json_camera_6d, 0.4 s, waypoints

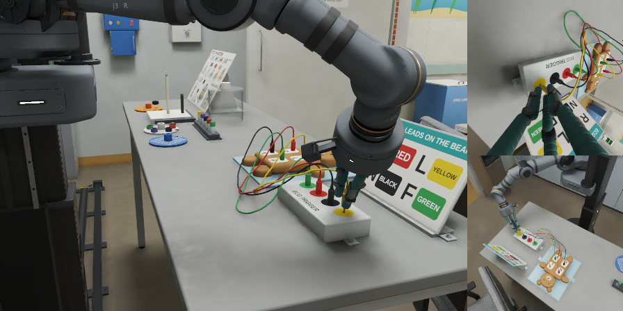R 211 74 773, 4 59 80, -80 -46 38, 15. Base. Camera 1232, 0 -95 -30
{"arm": {"position": [0.211, 0.074, 0.773], "rotation": [-0.599, 0.658, -0.457, -0.800, -0.462, 0.383], "gripper": 0.015}, "base": [0.000, 0.000, 0.000]}

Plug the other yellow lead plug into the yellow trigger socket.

{"arm": {"position": [0.211, 0.083, 0.775], "rotation": [-0.598, 0.659, -0.456, -0.800, -0.460, 0.385], "gripper": 0.000}, "base": [-0.001, 0.000, 0.000]}
